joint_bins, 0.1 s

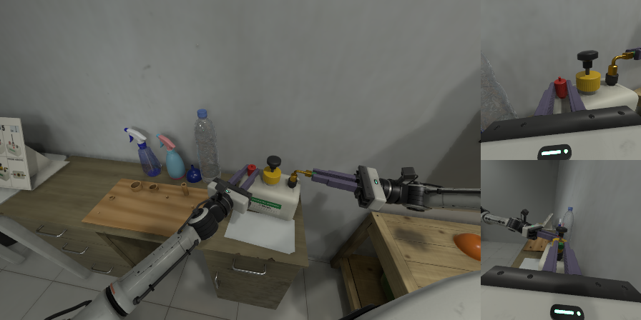R joints 69 90 -116 88 31 66 -143, 432 -387 204, 64 77 0, 77 -64 0, 14. L joints 39 2 -67 74 -22 -12 -121, 564 -227 160, 62 -78 -10, -78 -62 0, 29. Torso joints 365. Base. Head -21 40. Camera 150 -30 594, 72 -27 -64, -35 -94 0

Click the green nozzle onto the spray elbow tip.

128 126 129 129 129 125 127 0 128 128 128 128 128 128 128 0 128 128 128 128 128 128
